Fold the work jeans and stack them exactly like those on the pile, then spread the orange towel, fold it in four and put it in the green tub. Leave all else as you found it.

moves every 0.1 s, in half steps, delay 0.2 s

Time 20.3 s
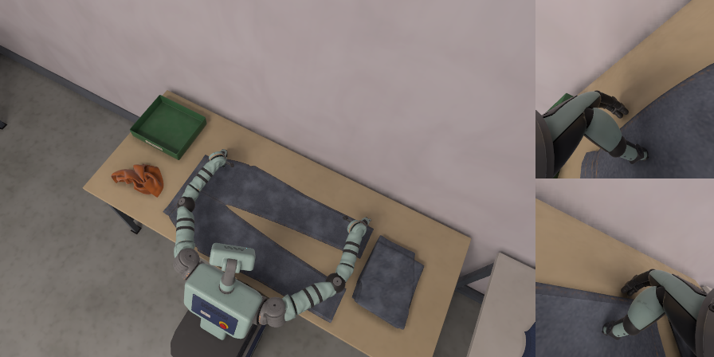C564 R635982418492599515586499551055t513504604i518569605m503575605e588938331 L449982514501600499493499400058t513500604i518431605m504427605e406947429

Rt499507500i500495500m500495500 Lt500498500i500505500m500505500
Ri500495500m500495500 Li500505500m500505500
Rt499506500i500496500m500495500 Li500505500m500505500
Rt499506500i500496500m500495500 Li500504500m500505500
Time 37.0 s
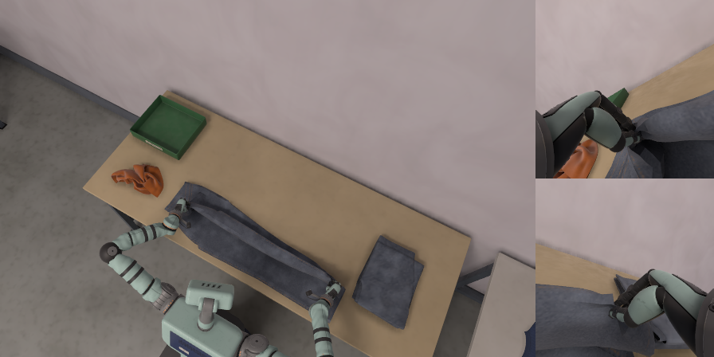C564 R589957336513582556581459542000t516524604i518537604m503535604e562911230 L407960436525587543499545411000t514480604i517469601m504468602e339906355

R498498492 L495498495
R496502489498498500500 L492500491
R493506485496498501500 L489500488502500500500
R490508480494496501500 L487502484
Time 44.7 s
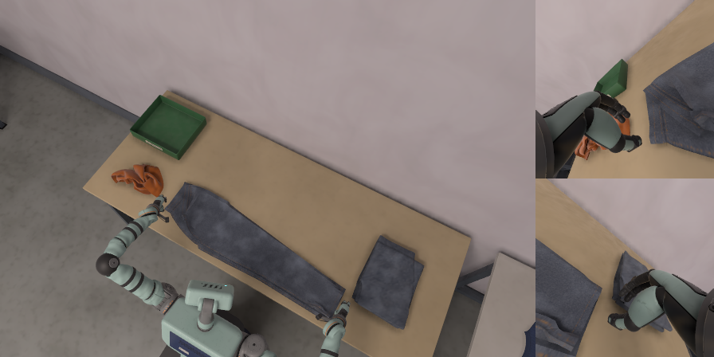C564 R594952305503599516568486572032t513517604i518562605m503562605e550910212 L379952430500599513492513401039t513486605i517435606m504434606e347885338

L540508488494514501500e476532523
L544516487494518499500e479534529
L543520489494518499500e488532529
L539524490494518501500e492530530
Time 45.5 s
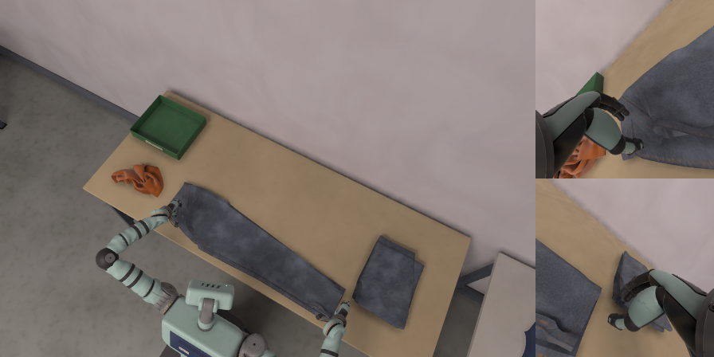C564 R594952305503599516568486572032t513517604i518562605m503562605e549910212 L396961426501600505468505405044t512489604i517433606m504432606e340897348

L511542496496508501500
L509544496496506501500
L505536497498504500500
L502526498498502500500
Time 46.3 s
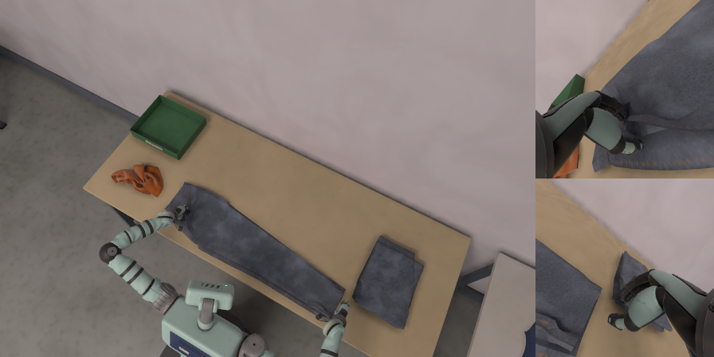C564 R594952305503599516568486572032t513517604i518562605m503562605e549910212 L399975425500600500460500408044t512489604i517433606m504432606e339906355

L498498498t500494500i500505500m500506500
hold
L498500498t500494500i500505500m500506500
L498500498t500495500i500506500m500506500
L498500498t500496500i500506500m500506500
Lt500496500i500506500m500506500
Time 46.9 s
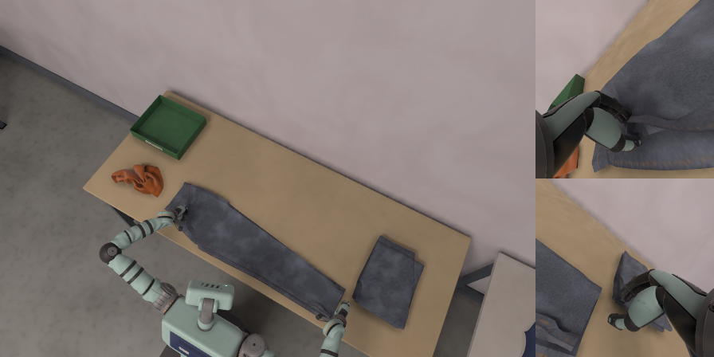C564 R594952305503599516568486572032t513517604i518562605m503562605e549910212 L399976425500600500460500408032t513483605i517438606m504439606e339906355

L498498498t500496500i500506500m500506500
Lt500496500i500507500m500506500
Lt500495500i500507500m500506500
Lt500495500i500507500m500506500
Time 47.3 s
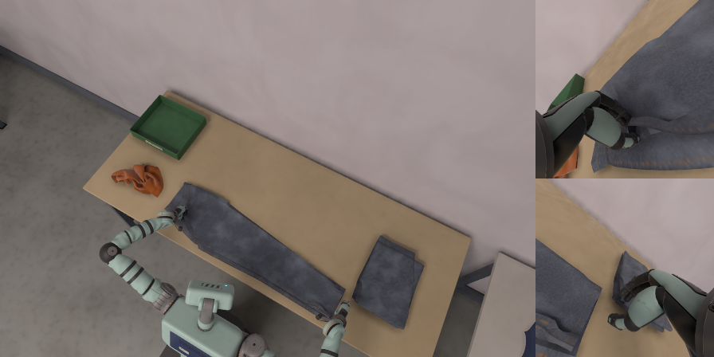C564 R594952305503599516568486572032t513517604i518562605m503562605e549910212 L399976425500600500460500408020t513478605i517444606m504446606e339907355

Lt500495500i500508499m500506499
Lt500495500i500508499m500506499
Lt500495500i500507499m500506500
Lt500494500i500506499m500505500
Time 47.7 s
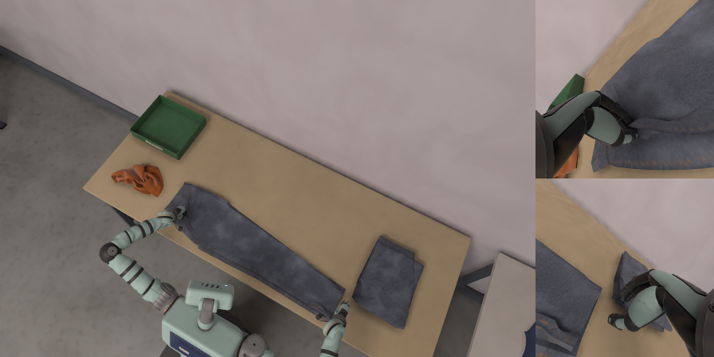C564 R594952305503599516568486572032t513517604i518562605m503562605e549910212 L399976425500600500460500408007t513473605i517453606m504454605e339907355

Lt500494500i500506499m500505500
Lt500493499i500506498m500504499
Lt500491499m500503500
Lt501489497i499506498m500502499
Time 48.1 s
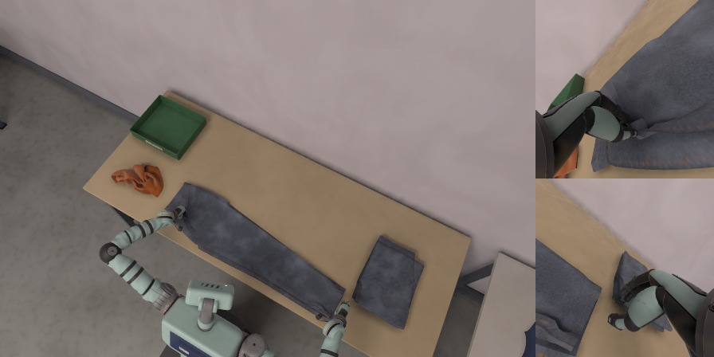C564 R594952305503599516568486572032t513517604i518562605m503562605e549910212 L399976425500600500460500408000t513470606i518457606m504460605e339907355

Lt502477491i498514494m501505497
Lt504467483i497521489m501509494
Lt505464481i497523487m501510494
hold
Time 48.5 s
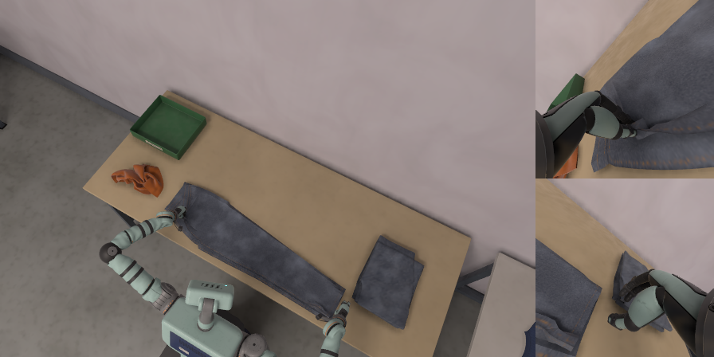C564 R594952305503599516568486572032t513517604i518562605m503562605e549910212 L399976425500600500460500408000t512469606i518458606m504463604e339907355

L496496499500500502500m501507496
L492492500503500504500
L488488500503500504500
L484482501503500505500
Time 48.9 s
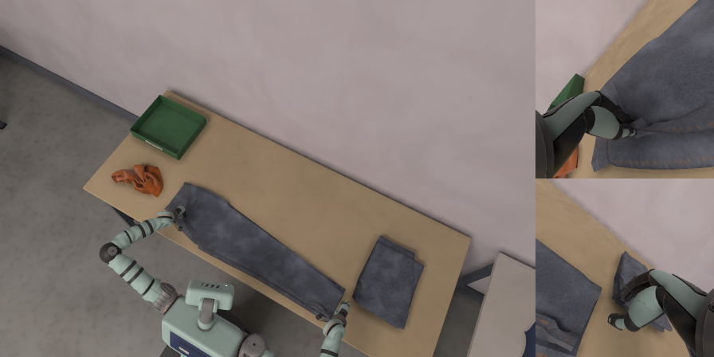C564 R594952305503599516568486572032t513517604i518562605m503562605e549910212 L398976425499600500460500408000t512468605i518457606m504466603e339906355

L480480502504500509500
L478484502504500511500
L478488504504500511500
L478494504504500511500
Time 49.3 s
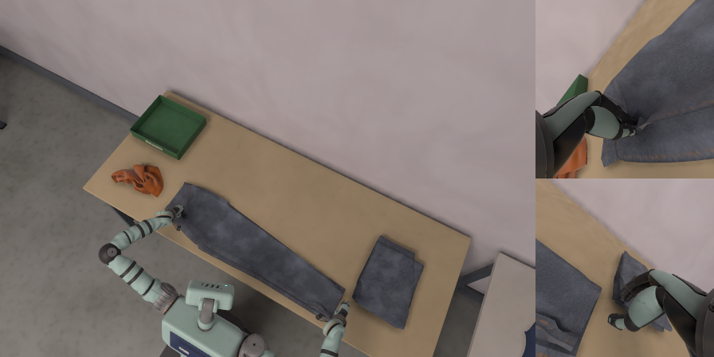C564 R594952305503599516568486572032t513517604i518562605m503562605e549910212 L395973426494600503460500408000t512467605i518457606m504466603e340903353

L478496502506498511500
L480498502506498511500
L482498502505498513500
L482498504505496513500
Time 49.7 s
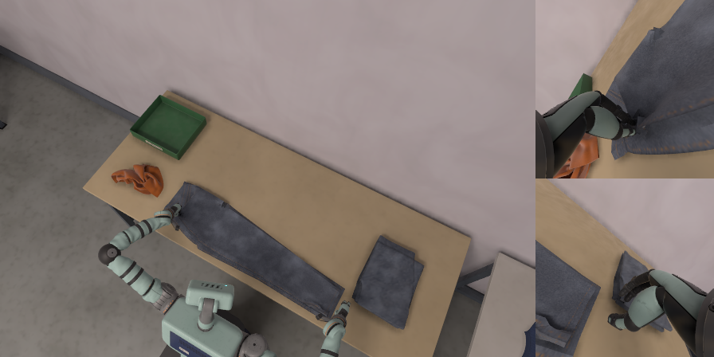C564 R594952305503599516568486572032t513517604i518562605m503562605e549910212 L391972427486599507461501408000t512467605i518457606m504466603e340901352

L482498504504496511500
L484498501504498511500
L486498501504498511500
L490498500504498509500
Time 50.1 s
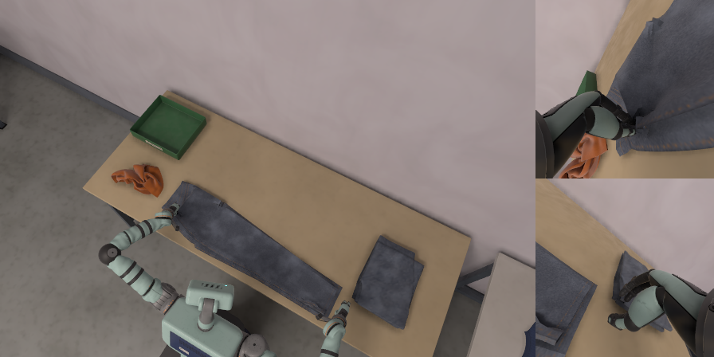C564 R594952305503599516568486572032t513517604i518562605m503562605e549910212 L387972428476597509463500407000t512467605i518457606m504466603e340901353

L492496502504498509500
L494496501504500507500
L494498499503500504500i496524487
hold
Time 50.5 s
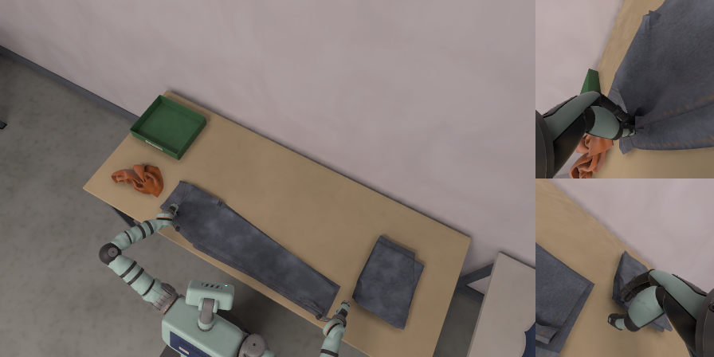C564 R594952305503599516568486572032t513517604i518562605m503562605e549910212 L385972429469594512464500407000t512467605i518457606m504466603e340902354

hold
hold
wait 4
L498502492497500496500t505470484i496521489m501504497
L498506488496500493500t503487494i498506497m499492501
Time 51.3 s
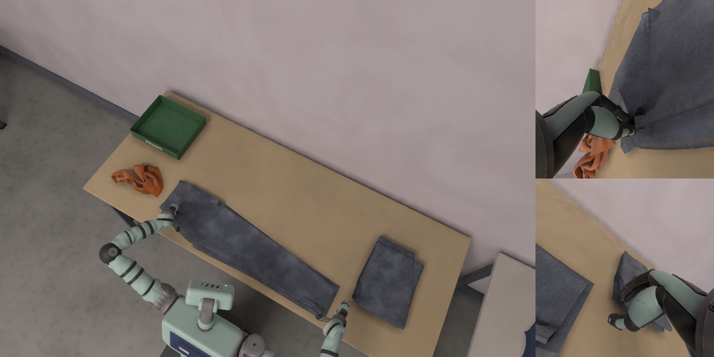C564 R594952305503599516568486572032t513517604i518562605m503562605e549910212 L385972429468594513464500407000t512467605i519457606m504466603e340902354

L498506488496500493500t501510499i500486500m499476503
L499506486496500493500t502517499i500480500m499474502
L499508486496498491500t502524500i499480500m500479501
L500506488498498490500t500516500i499486499m501488499
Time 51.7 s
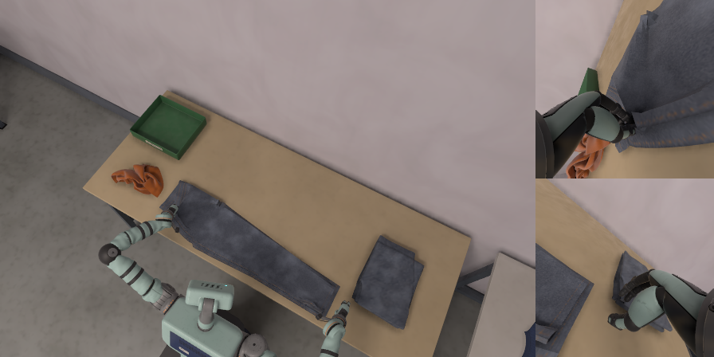C564 R594952305503599516568486572032t513517604i518562605m503562605e549910212 L385974427473596510464500407014t513473604i518447606m502446606e341900352

L498504492t500507500i499494499
Lt500501500i500498500
hold
hold
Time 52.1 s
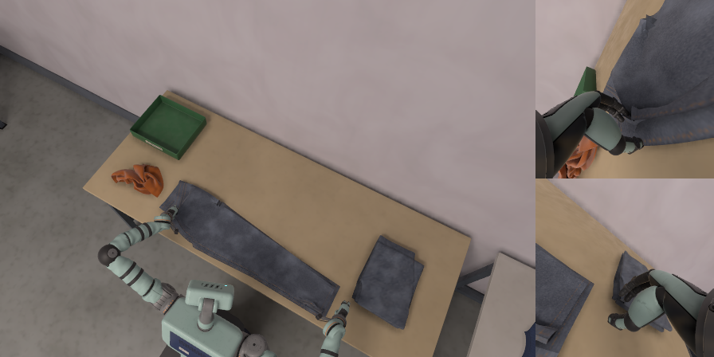C564 R594952305503599516568486572032t513517604i518562605m503562605e549910212 L385976425477597509465500406041t513488604i517434605m503434605e341899351

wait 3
L498490498498498498500
L498480498497496496500
L494472499498492492500
L492466500498488490500
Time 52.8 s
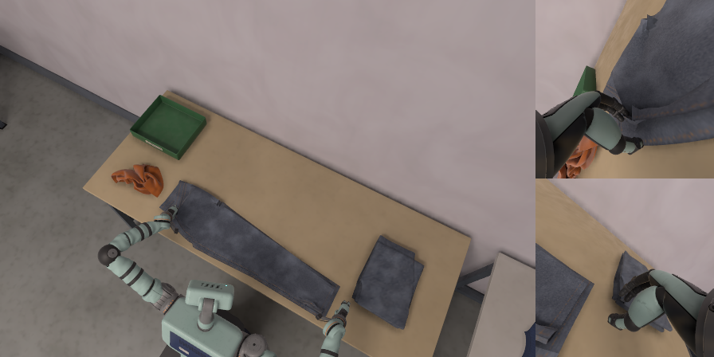C564 R594952305503599516568486572032t513517604i518562605m503562605e549910212 L385974425478597507466499406041t513487604i517434606m503434605e341898351

L490466502498486488500
L487470505498484488500
L485476505498482490500
L483480508498480492500
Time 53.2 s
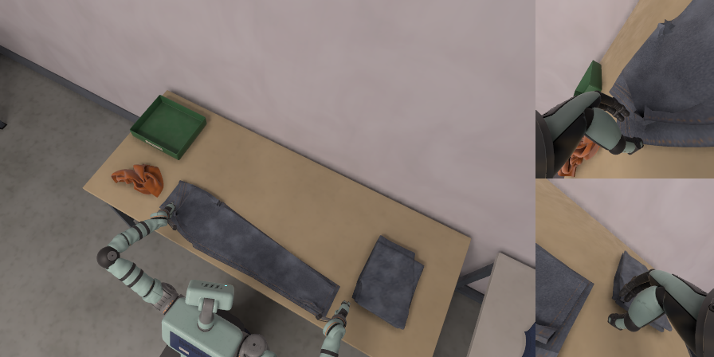C564 R594952305503599516568486572032t513517604i518562605m503562605e549910212 L383968426486599503477500403041t513487604i518434606m503434605e342894347

L482482510499478494500
L480484512501478494500
L477486515501478494500
L475488517501480494500
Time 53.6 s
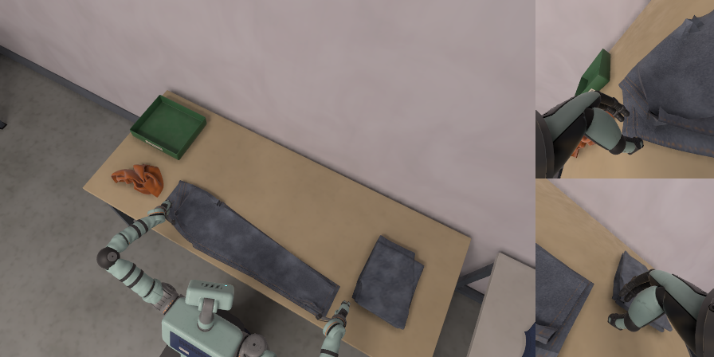C564 R594952305503599516568486572032t513517604i518562605m503562605e549910212 L380964428491600501493500400041t513487604i518434606m503434605e343893347

L471490520501480494500
L470492523501480494500
L474494522501480494500
L475494519499484496500
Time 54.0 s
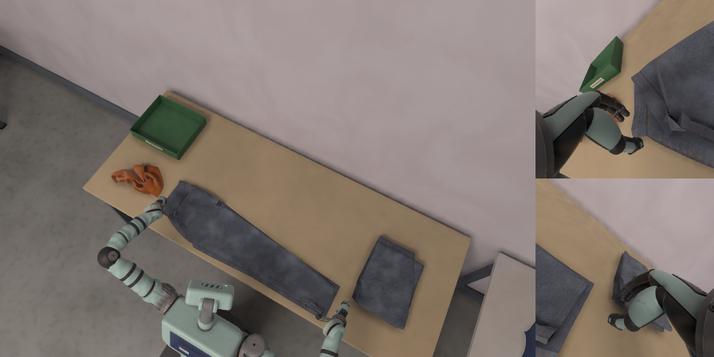C564 R594952305503599516568486572032t513517604i518562605m503562605e549910212 L374962433497600500509500400041t513487604i518434606m503434605e343894348

L480494514499488496500
L486496509502492498500
L491498504502496500500
hold
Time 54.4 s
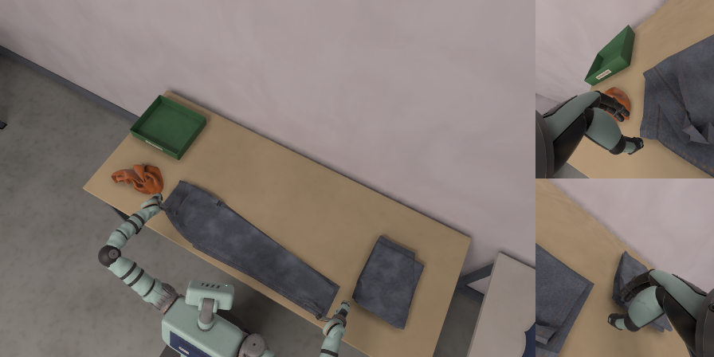C564 R594952305503599516568486572032t513517604i518562605m503562605e549910212 L370962437500600499519499402041t513487604i518434606m503434605e343896350

hold
L500496498
Lt500499500i500501500
L504498501500502500500t500495499i500504499m500501500
L511500504500504500500t500499500i500501500
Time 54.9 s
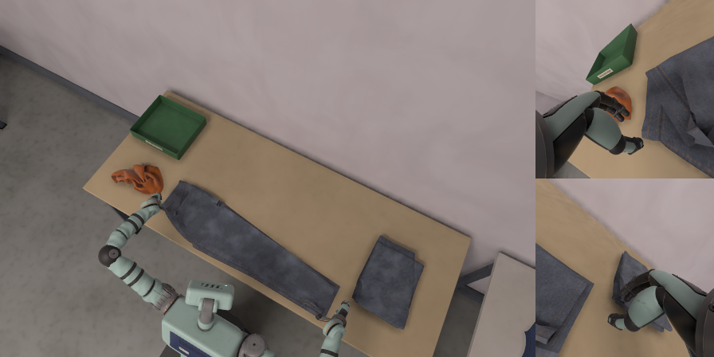C564 R594952305503599516568486572032t513517604i518562605m503562605e549910212 L370962437500600500519500402040t513487604i517434606m503434605e343896350

L518502509500506500500
L521504514500508500500
L526508515500510500500
L528512515502512500500
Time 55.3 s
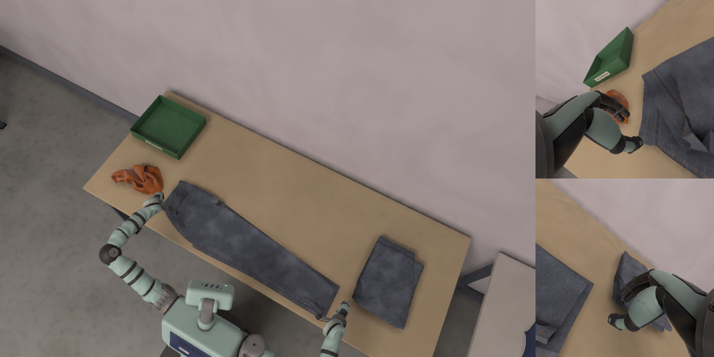C564 R594952305503599516568486572032t513517604i518562605m503562605e549910212 L374963440499600499515499401038t513486604i517435605m503435605e342900353

L525514513502514498500
L523516512502514498500
L520518508502512500500
L518520507500512500500
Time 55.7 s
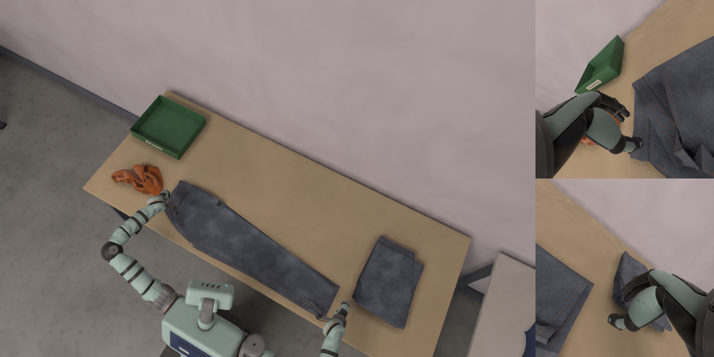C564 R594952305503599516568486572032t513517604i518562605m503562605e549910212 L380967444500600500505500400038t513486604i517435606m503435605e339911359

L515520505500512500500
L513522501500512500500
L510524500502508500500
L508528498502504500500
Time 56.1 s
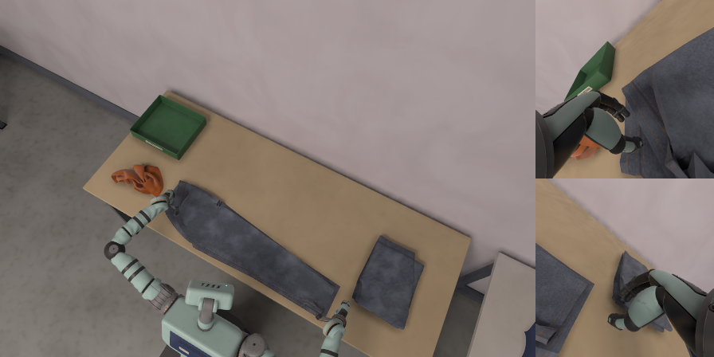C564 R594952306503599516568486572032t513517604i518562605m503562605e549910212 L383972445500600499496499400038t513486604i517435606m503435605e337923362

L505528497500504500500
L504526497
L502518498500502500500
L501512496
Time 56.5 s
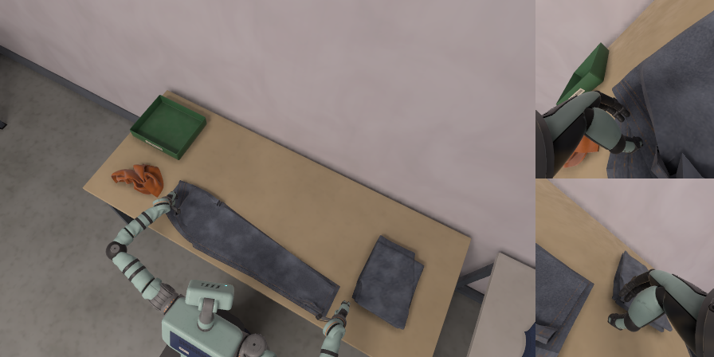C564 R594952305503599516568486572032t513517604i518562605m503562605e549910212 L385979446500600500493500400038t513486604i517435606m503435605e337928364

L499506496
hold
hold
hold
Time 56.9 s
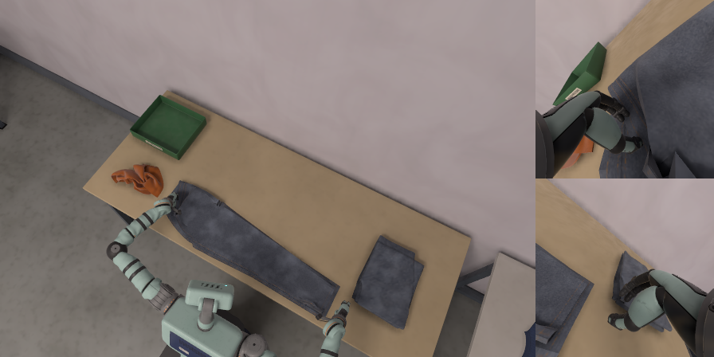C564 R594952305503599516568486572032t513517604i518562605m503562605e549910212 L385980445500600500492500400038t513486604i517435606m503435605e337929364

hold
Lt500496500i500505499m500504500
Li500505500
Lt500496500i500505500m500504500
Lt500496500i500504500m500504500
Lt500496500i500506500m500504500
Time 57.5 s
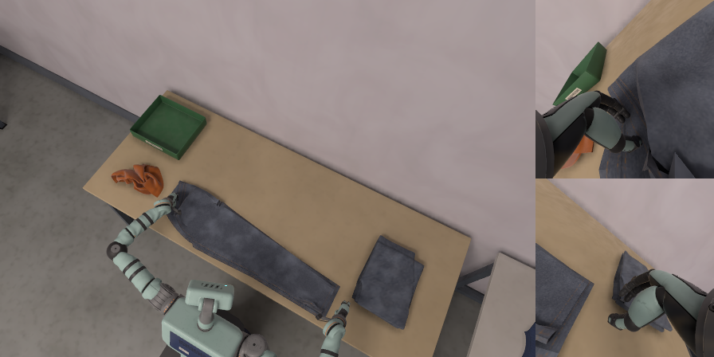C564 R594952305503599516568486572032t513517604i518562605m503562605e549910212 L385980445500600500492500400033t513484604i517438605m503439605e337929364

Lt500496500m500504500
Lt500495500i500506500m500504500
Lt500495500i501507500m500504501
Lt500495500i501507500m500504501
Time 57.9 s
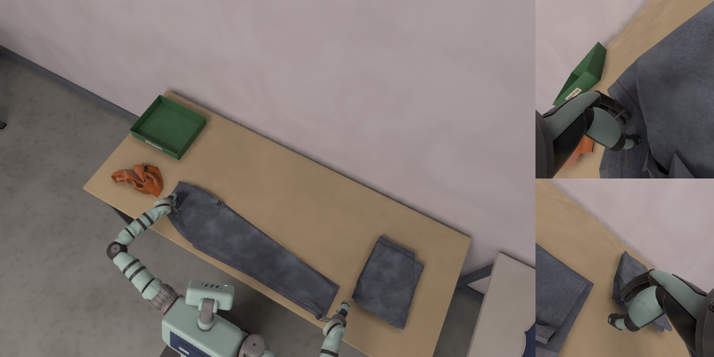C564 R594952305503599516568486572032t513517604i518562605m503562605e549910212 L385980445500600500492500400025t513481605i517442606m503443605e337929364

Lt500495500i500508499m500505500
L498500498500502500500t500494500i500509499m500506500
Lt500494499i500508499m500506499
Lt500493499i500507499m500506499
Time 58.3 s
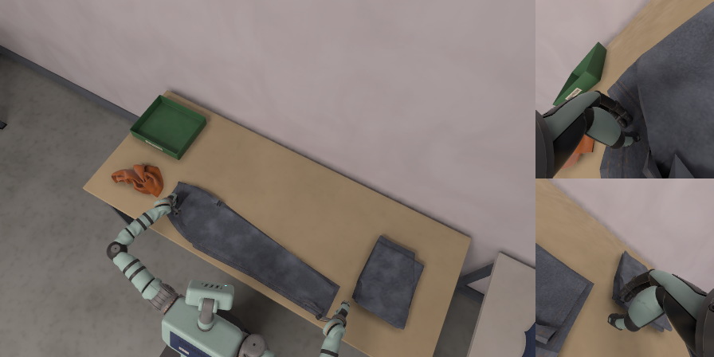C564 R594952305503599516568486572032t513517604i518562605m503562605e549910212 L385980446500600500492500400015t513477605i518449606m503449606e337929364

Li500508500m500506500
Lt500495500i500507499
Lt500495500i499507499m500505500
Lt500494500i499503499m500506500
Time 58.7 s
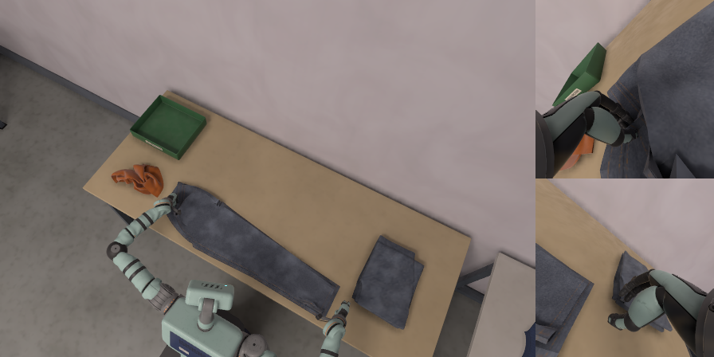C564 R594952305503599516568486572032t513517604i518562605m503562605e549910212 L385980446500600500491500400005t513473605i519454606m503456606e337929364

Lt500492499
Lt500491498i499507498m500502499
L497500496t502478492i498516493m501507496
Lt504468485i497522489m501510494
Lt504465482i496524487m501512493
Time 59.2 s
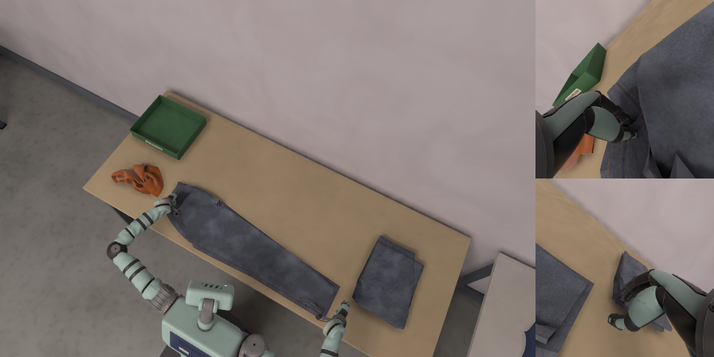C564 R594952305503599516568486572032t513517604i518562605m503562605e549910212 L385980445500600500491500400001t512472606i518457606m503459606e337929364

hold
Lm500511493
hold
hold
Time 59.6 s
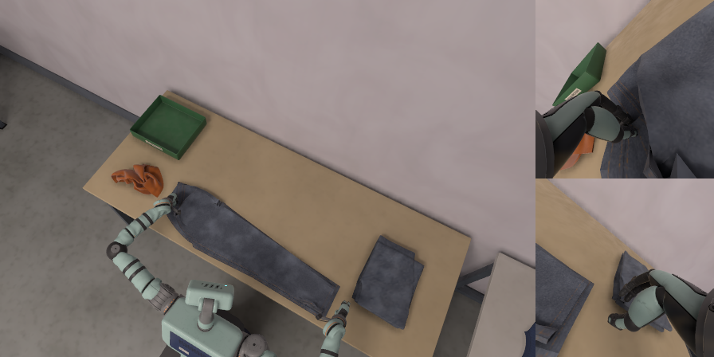C564 R594952305503599516568486572032t513517604i518562605m503562605e549910212 L385980445500600500491500400000t513470605i519457606m504460606e337929364

hold
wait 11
L498494498
L496486499
L493482497
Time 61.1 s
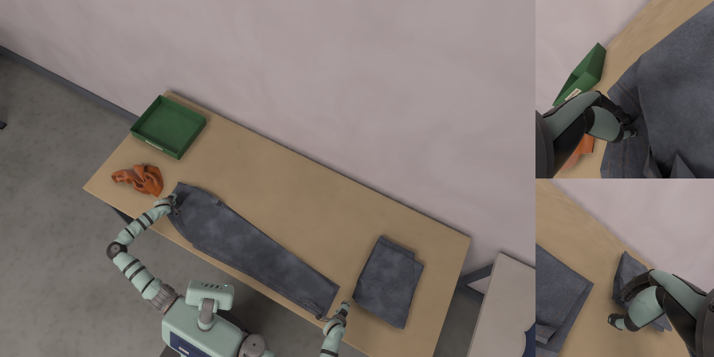C564 R594952305503599516568486572032t513517604i518562605m503562605e549910212 L385980445500600500491500400000t513470605i519457606m503460605e337929364

L493482497
L493480497
L495482497
L496488499
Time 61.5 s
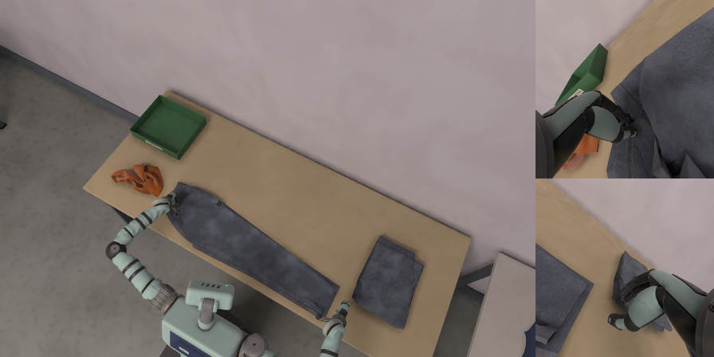C564 R594952305503599516568486572032t513517604i518562605m503562605e549910212 L384977446500600500491500400000t513470605i519457606m503460605e337926363

L498494498
hold
hold
hold
hold
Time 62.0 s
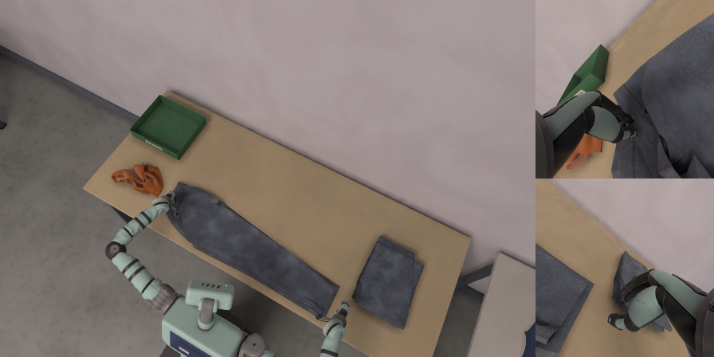C564 R594952305503599516568486572032t513517604i518562605m503562605e549910212 L384976446500600500491500400000t513470605i519457606m503460605e337925363

L497498496
L497498495
hold
L497496496
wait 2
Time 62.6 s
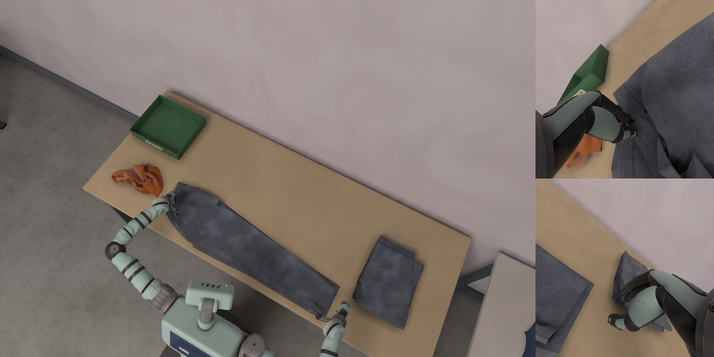C564 R594952305503599516568486572032t513517604i518562605m503562605e549910212 L384976445500600500491500400000t513470605i519457606m503460605e337925363

L496496499
L494494499500504500500
L494494499500508500500
L492494500500508500500
L490494500500510498500
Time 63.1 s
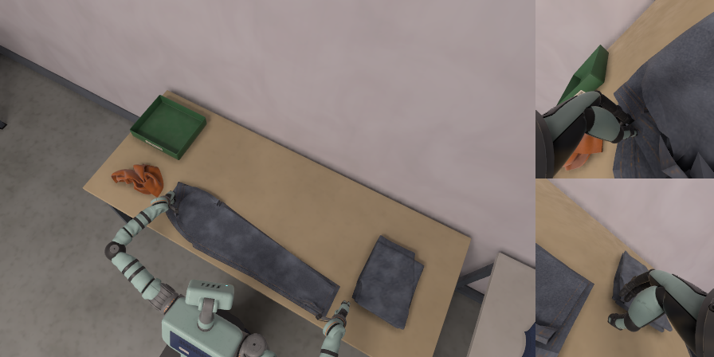C564 R594952305503599516568486572032t513517604i518562605m503562605e549910212 L383975446500600500488500401000t513470605i519457606m503460605e337924362

L488494500500512498500
L486494501502512500500
L488494500502514500500
L488494500500514500500
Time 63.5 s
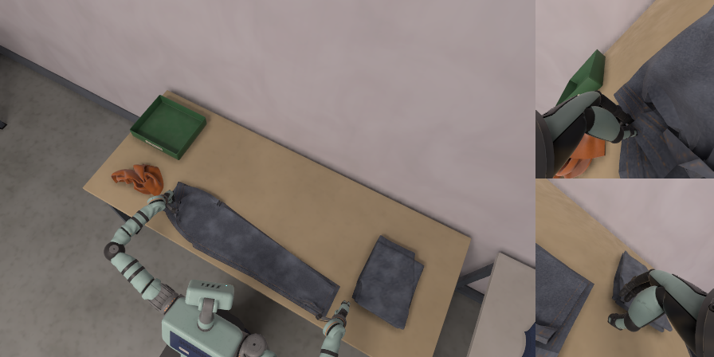C564 R594952305503599516568486572032t513517604i518562605m503562605e549910212 L381975447500600500480500402000t513470605i519457606m503460605e336922361

L488496500500512500500e500504502
L488496502500512500500e500504502
L488496500500512500500e498508502
L490496500500512500500
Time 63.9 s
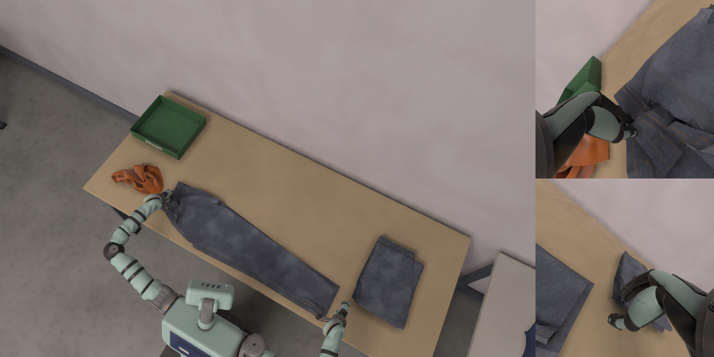C564 R594952305503599516568486572032t513517604i518562605m503562605e549910212 L379975448500600500470500405000t513470605i519457606m503460605e337921361

L490498500500512500500
L490498500502514500500
L490498500502514500500
L490500500500512500500
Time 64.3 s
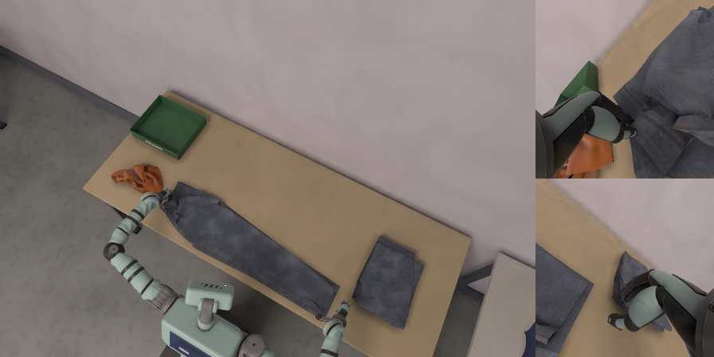C564 R594952305503599516568486572032t513517604i518562605m503562605e549910212 L377975449501600500461500408000t513470605i519458606m503460605e336923361

L492500500500512500500
L492500500500512500500
L492502500500514500500
L490502500500514500500
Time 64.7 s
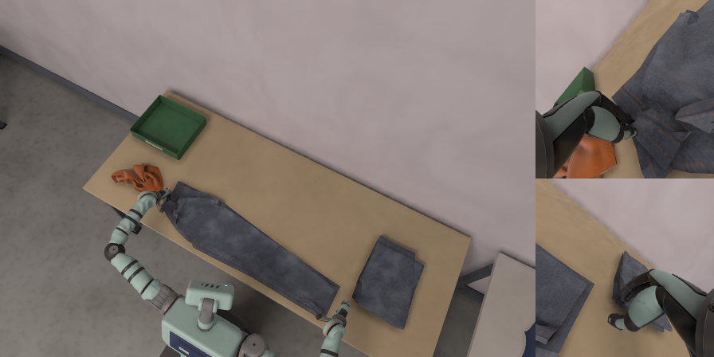C564 R594952305503599516568486572032t513517604i518562605m503562605e549910212 L375975450501600500452500412000t513470605i519458606m503460605e335927362

L492504500500512500500
L494504499500510500500
L494504499500510500500
L494500499500508500500
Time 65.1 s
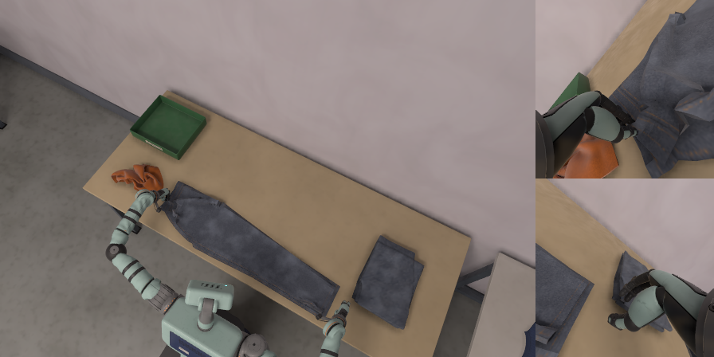C564 R594952305503599516568486572032t513517604i518562605m503562605e549910212 L374977450501600500444500417000t513470605i519458606m503460605e335932363

L496500499
L498498498500502502500
L497498496
hold
